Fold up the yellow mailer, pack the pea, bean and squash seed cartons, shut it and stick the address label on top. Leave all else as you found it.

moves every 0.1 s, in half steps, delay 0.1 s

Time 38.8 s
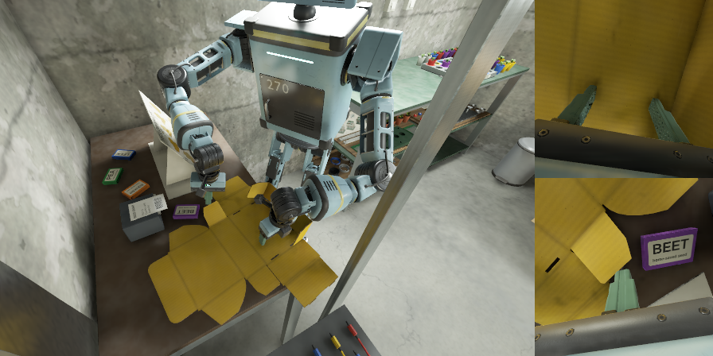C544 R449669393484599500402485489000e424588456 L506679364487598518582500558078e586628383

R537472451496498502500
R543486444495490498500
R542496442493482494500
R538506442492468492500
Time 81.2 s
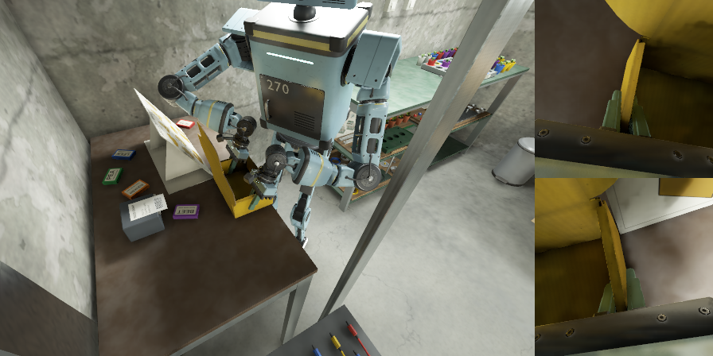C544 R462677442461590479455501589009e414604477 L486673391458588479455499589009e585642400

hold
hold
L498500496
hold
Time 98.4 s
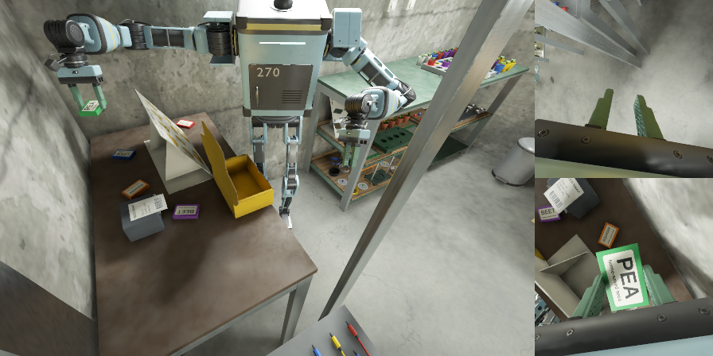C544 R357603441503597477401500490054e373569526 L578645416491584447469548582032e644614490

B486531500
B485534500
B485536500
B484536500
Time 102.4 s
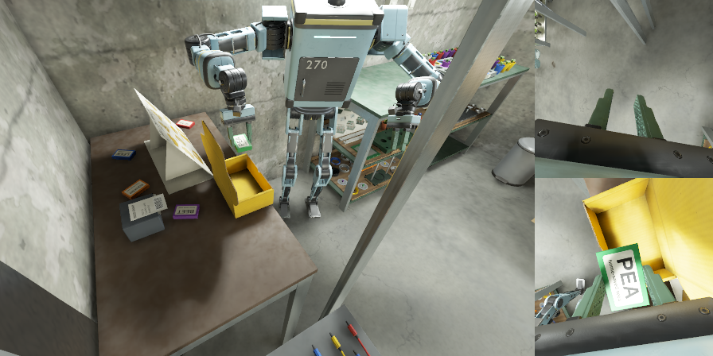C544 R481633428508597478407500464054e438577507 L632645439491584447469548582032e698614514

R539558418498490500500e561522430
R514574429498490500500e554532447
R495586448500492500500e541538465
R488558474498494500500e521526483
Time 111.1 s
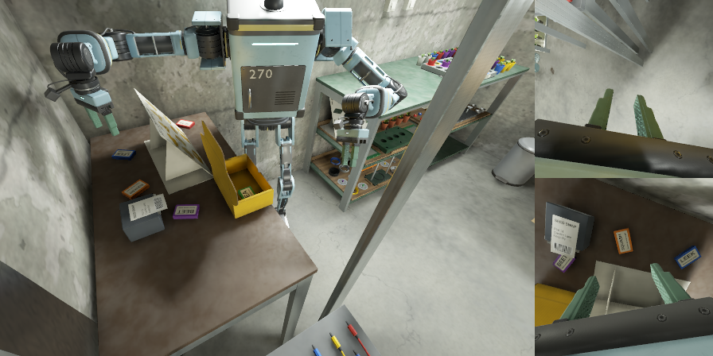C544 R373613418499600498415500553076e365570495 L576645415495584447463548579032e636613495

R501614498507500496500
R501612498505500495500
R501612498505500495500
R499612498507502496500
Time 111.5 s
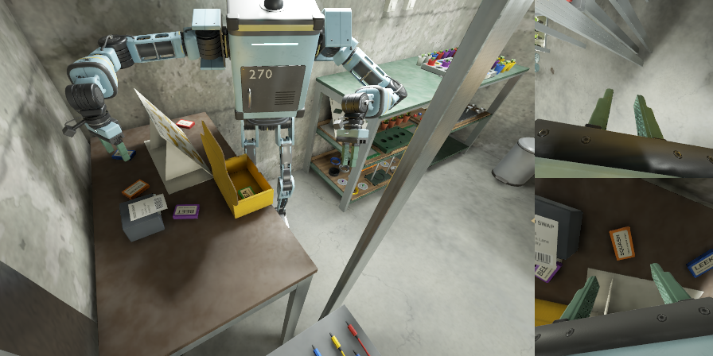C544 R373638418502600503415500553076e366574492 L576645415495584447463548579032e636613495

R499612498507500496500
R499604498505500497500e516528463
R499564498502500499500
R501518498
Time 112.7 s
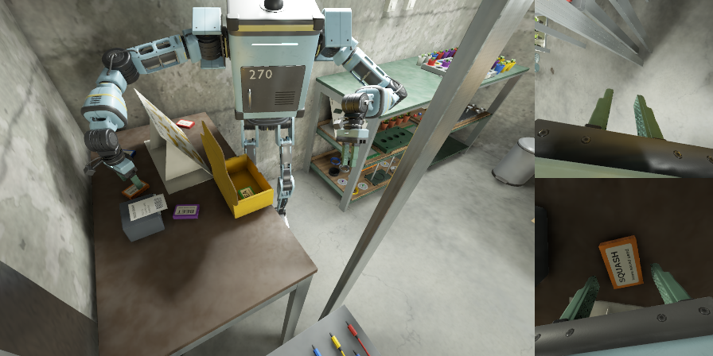C544 R373671417505599509415500553076e370583483 L576645415496584447463548579032e636613495

R500536500
R500530500
R500516500
R500506500
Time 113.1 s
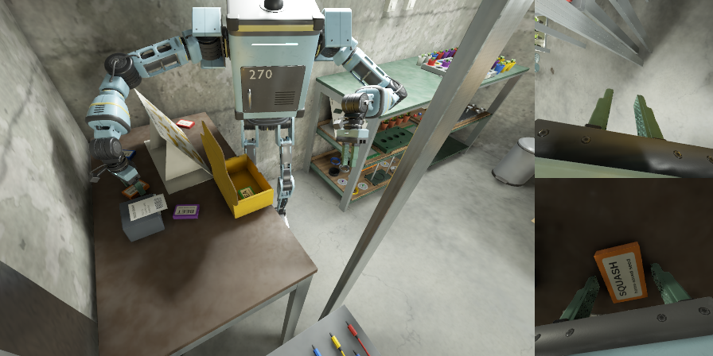C544 R373678417505599509416500554076e372587480 L576645415496584447463548579032e636613495

hold
R502500501500500500497
R500500500500500500496
R500500500500500500497
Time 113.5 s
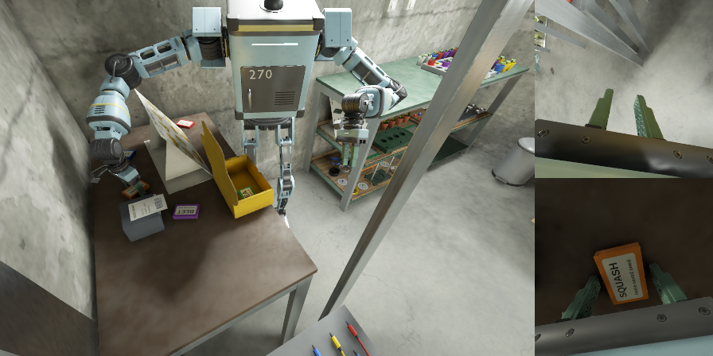C544 R373678417505599509416500554072e372587480 L576645415495584447463548579032e636613495

hold
R500500500500500500497
hold
R500500500500500500497
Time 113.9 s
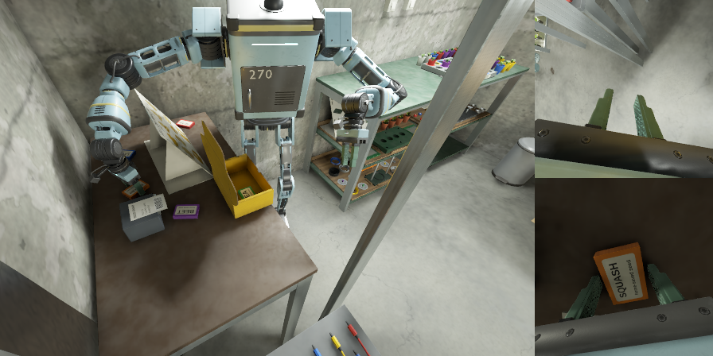C544 R373678417505599509416500554067e372587480 L576645415495584447463548579032e636613495

hold
R500498500500500500497
hold
R500500500500500500497
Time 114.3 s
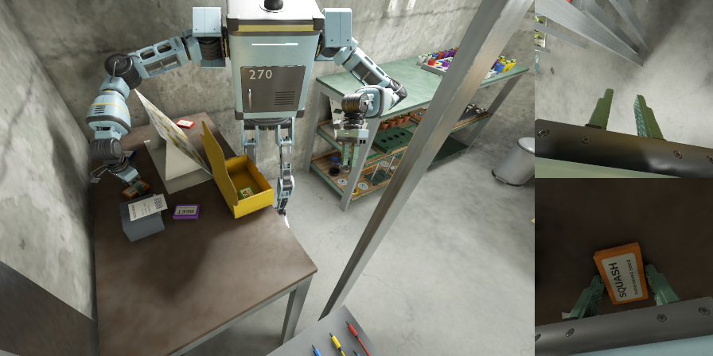C544 R373678417505599509416500554061e372587480 L576645415495584447463548579032e636613495

hold
R500500500500500500497
R500500500
R500500500500500500497
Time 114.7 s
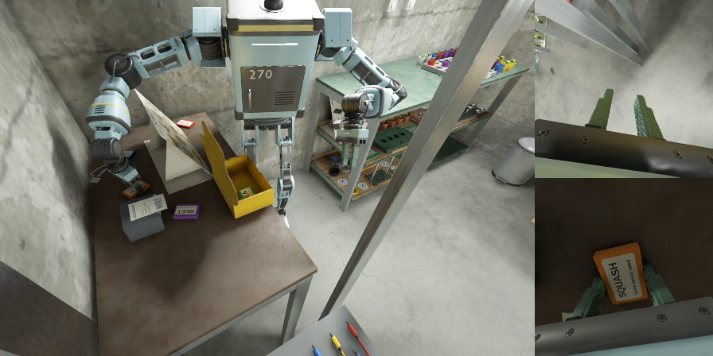C544 R373678417505599509416500554055e372587480 L576645415495584447463548579032e636613495

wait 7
R500452500
R500404500
R500380500
R502384501
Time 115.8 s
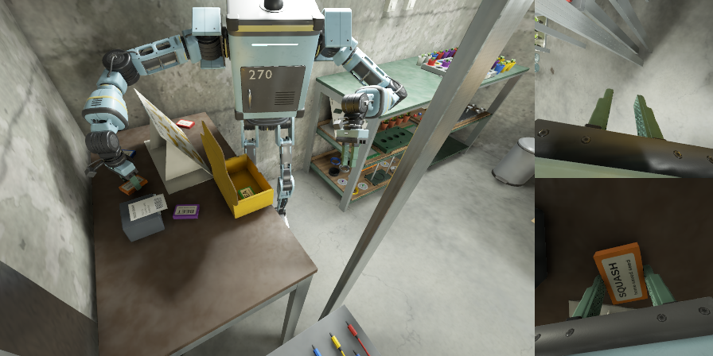C544 R373668417505599509416500554054e370583483 L576645415496584447463548579032e636613495

R504382501
R508382502
R509380504
R513378506501498498500
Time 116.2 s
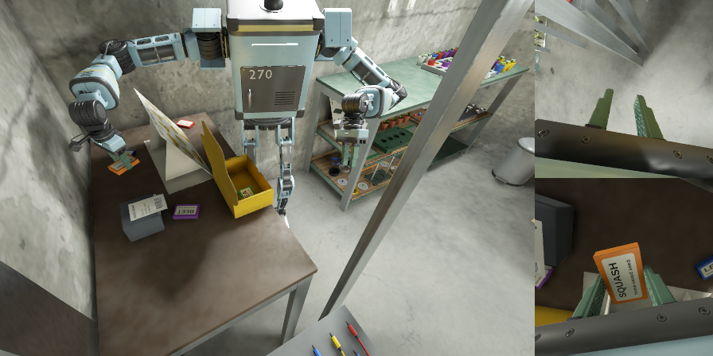C544 R374642417505600508416500554054e367576489 L576645415496584447463548579032e636613495

R518378509500496500500
R525384515498492501500
R546402531493480502500
R568426549491468504500
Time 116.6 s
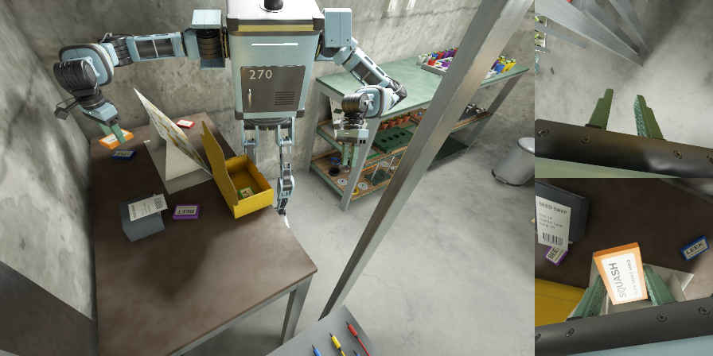C544 R378616420505600507414500551054e366572491 L576645415496584447463548579032e636613495

R585452562489460503500
R594474566487456503500
R600492568493456502500
R604504567501460502500
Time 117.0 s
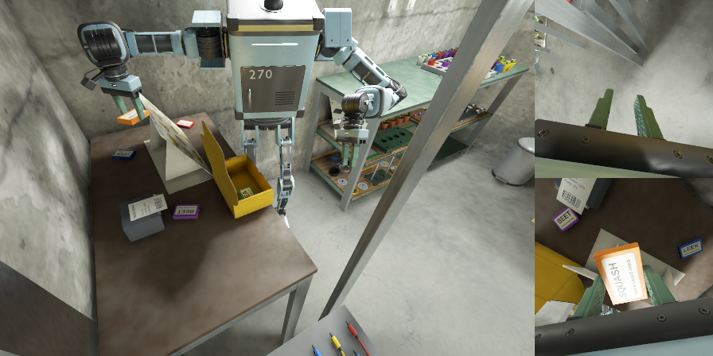C544 R395604432500600499403501525054e364569500 L576645415495584447463548579032e636613495

R607514563510466501500
R610522560516470500500e510500447
R611526558521472499500
R609526558523474500500
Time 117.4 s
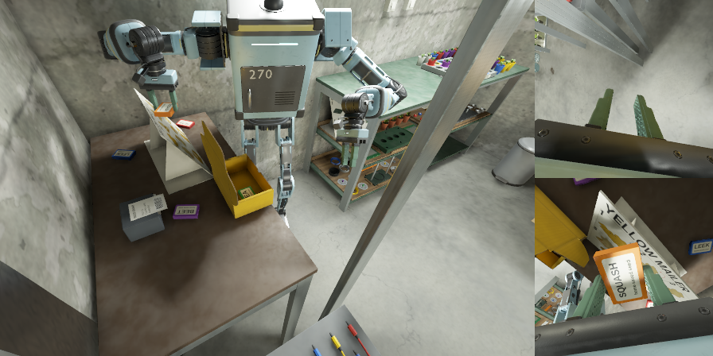C544 R418606446498600504400498499054e365569495 L576645415496584447463548579032e636613495

R611530558525474500500
R612530554523474500500
R613530540516474500500e573512381
R618532523509472498500
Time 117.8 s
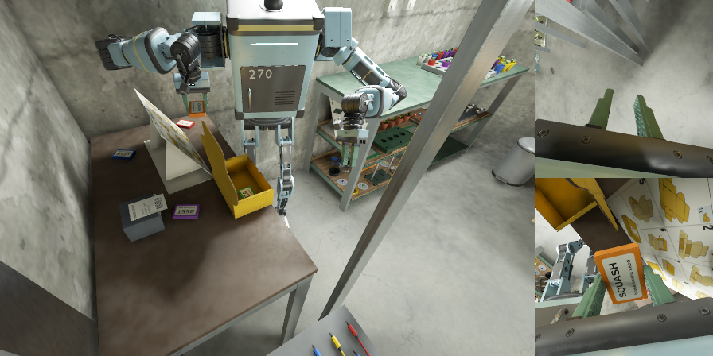C544 R442612458494598519402498479054e373571473 L576645415496584447463548579032e636613495

R620532501499470496500
R622532485494470492500
R621530474488470491500
R613530472488472491500
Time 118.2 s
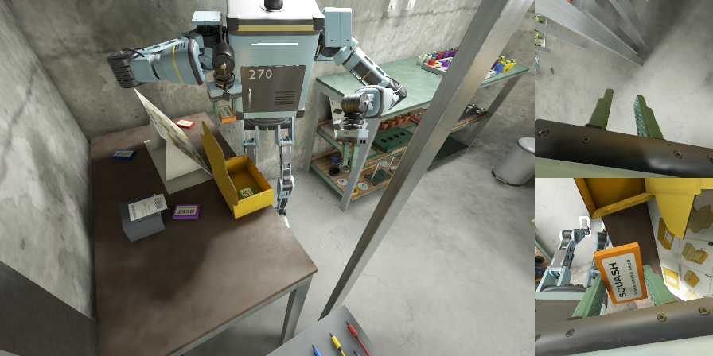C544 R467618458491598518409500458054e395575449 L576645415496584447463548579032e636613495

R571520481491482494500
R527508493
hold
hold
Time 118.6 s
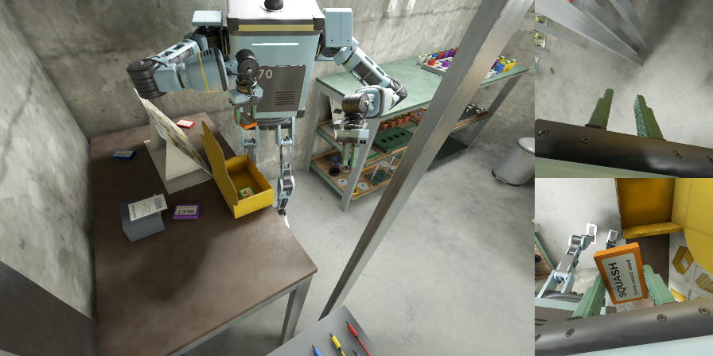C544 R482622454493599510416499446054e410577440 L577645415495584447463548579032e636613495

hold
B500502496
B500506488
B499511479
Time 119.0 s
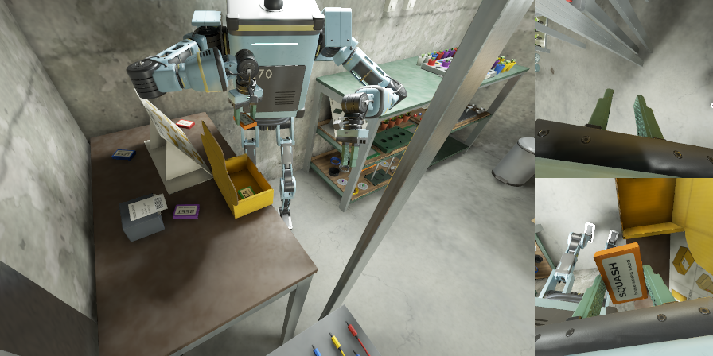C544 R482622454493599510415500447054e410578441 L576645415495584447463548579032e636613494

B499515471
B500518464
B500522456
B499525449
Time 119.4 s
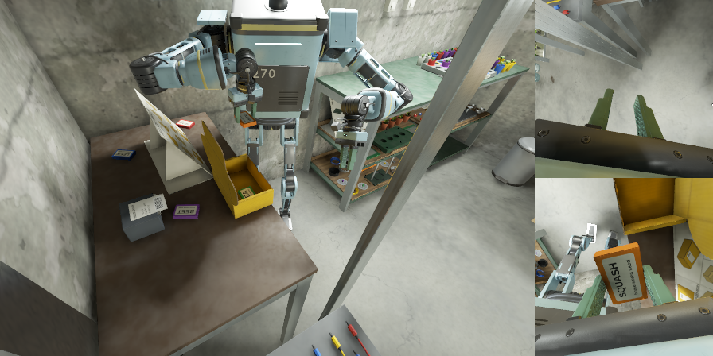C544 R482622458494599511411500454054e409578450 L573645410491584447470548582032e639613484

B499528443
B500531438
B500534433
B500535429
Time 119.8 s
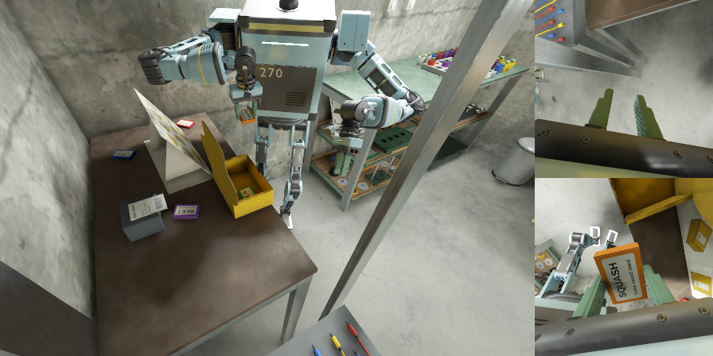C544 R483622464496599512405500469054e409578468 L564645402482584449484548586032e642613464

B501537427
B501538425
B500538424
B500537424
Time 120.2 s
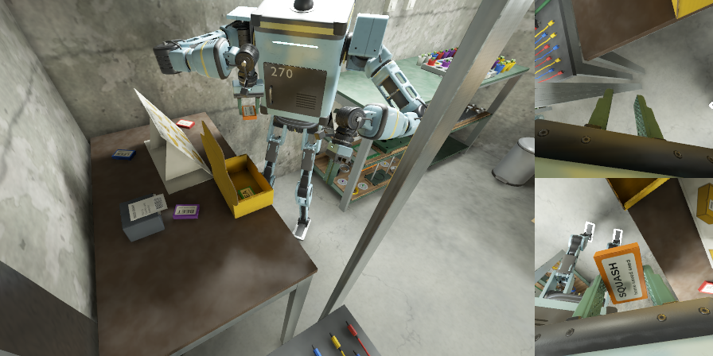C544 R486622471499599512400500491054e415578492 L551645393472584455503548588032e641613436

B500537425
B500536426
B500535429
B500533434
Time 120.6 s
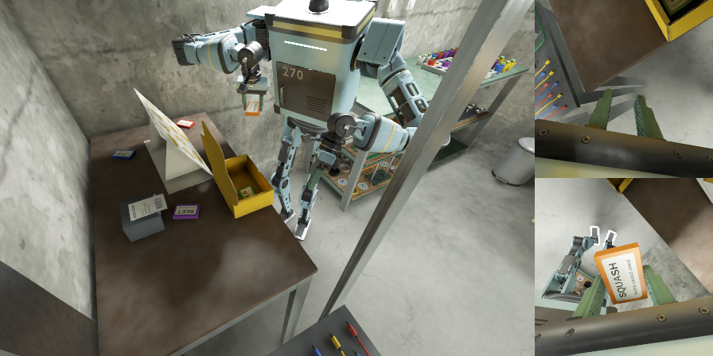C544 R490622479502599512401500514054e426578515 L536645388462584462523548585032e633613409

B500531439
B500528444
B500525450
B500521457
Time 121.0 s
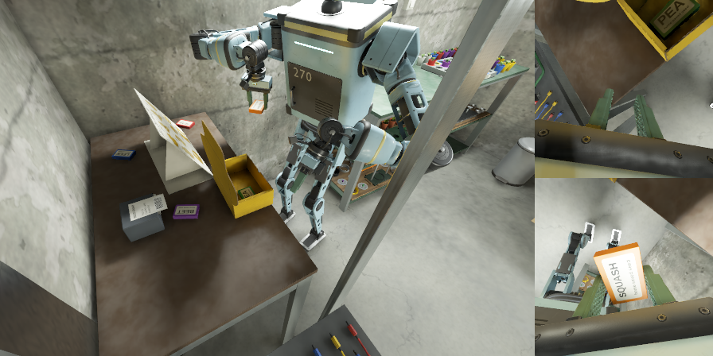C544 R495622483504599512405500533054e439578531 L523645385455584470539548579032e622613389

B499518464
B499514472
B500510481
B500505489
